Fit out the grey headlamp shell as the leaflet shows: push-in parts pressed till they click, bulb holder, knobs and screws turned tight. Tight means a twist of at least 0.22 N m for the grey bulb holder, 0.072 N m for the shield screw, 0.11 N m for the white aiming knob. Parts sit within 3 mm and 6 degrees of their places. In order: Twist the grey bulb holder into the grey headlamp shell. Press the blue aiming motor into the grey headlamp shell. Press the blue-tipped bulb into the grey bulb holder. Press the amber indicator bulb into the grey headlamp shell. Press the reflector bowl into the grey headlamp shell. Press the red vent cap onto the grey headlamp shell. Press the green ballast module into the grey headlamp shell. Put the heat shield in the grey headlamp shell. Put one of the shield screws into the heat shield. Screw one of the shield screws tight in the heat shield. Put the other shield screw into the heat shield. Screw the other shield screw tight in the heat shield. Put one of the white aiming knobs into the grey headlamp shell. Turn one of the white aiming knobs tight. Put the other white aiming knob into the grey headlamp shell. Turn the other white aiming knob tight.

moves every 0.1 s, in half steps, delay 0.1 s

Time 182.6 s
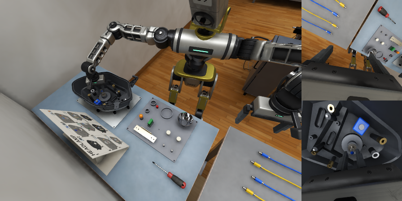C555 R405686403500600500401500484023e443614462 L587624300500600500405500533110e647586338

R565404457500496500500
R585424444501496497518
R597442435501496497500
R604456431500494500500
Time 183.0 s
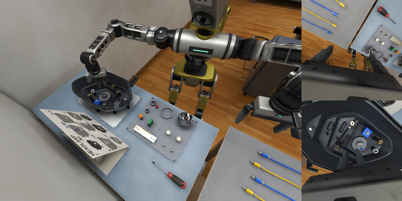C555 R420667392500600500402500481042e442615460 L587624300500600500405500533110e647586338

R607470429500494500500
R608480427499494498500
R608492427499494498500e482522417
R609506428502494499500
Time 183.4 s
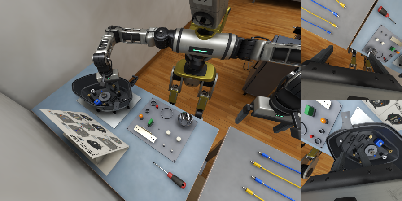C555 R444660377500600500403500477041e438620445 L587624300500600500405500533110e647586338

R603532433500494500500
R594560439499494498500
R579586449499494498500
R564602460
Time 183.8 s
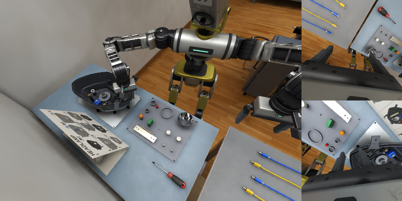C555 R466670362500600500404500472041e438627426 L587624300500600500405500533110e647586338

R541608473499498498500
R522600485
R509576494
R502548499
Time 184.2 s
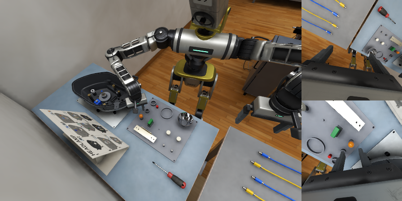C555 R474692357501600501404501471041e441636421 L587624300500600500405500533110e647586338

R500528500
R500516500
R500508500
hold
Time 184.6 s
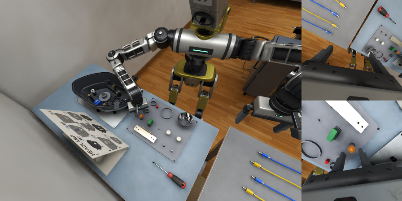C555 R474697357501600500404501471041e441637421 L587624300500600500405500533110e647586338

R498500501
hold
hold
hold
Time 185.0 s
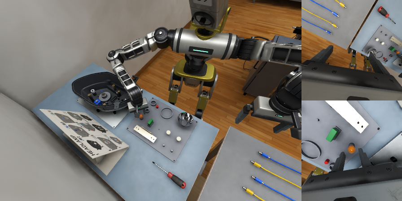C555 R474697357501600500404501471041e441637421 L587624300500600500405500533110e647586338

R500516500
R500530500
R500532500
R500528500e501502497
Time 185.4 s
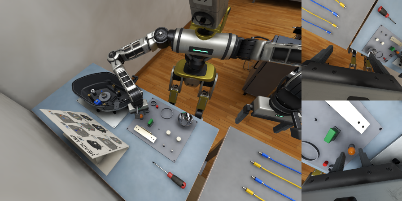C555 R474702357501600500404501471041e442639421 L587624300500600500405500533110e647586338

R500520500
R500512500
R501508502
hold
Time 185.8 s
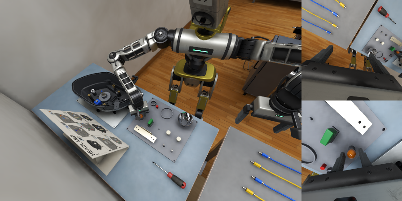C555 R474706357501600500404501471041e442639421 L587624300500600500405500533110e647586338

hold
R500500500500500500460
R500500500500500500460
R500500500500500500463
hold
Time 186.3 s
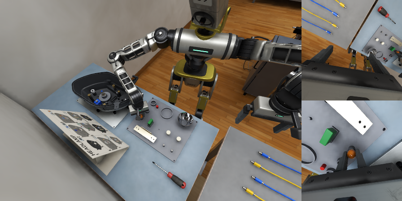C555 R474706357501600500404501471023e442639421 L587624300500600500405500533110e647586338

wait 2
R500488500
R500474500
R500452500
R498430501
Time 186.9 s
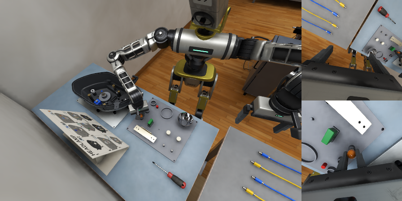C555 R474702357501600500404501471023e441637421 L587624300500600500405500533110e647586338

R489404504501498502500
R482388509
R469384519500496500500
R455390527502494499500
